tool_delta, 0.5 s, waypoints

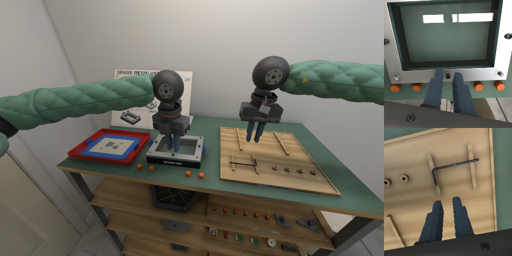R 209 277 394, 0 100 -1, -99 0 15, 16. L -66 308 385, 0 100 0, 91 0 -42, 16. Base. Camera 379, 0 51 86, 100 0 0

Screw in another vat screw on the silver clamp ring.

L520495495500499390501 B500500500
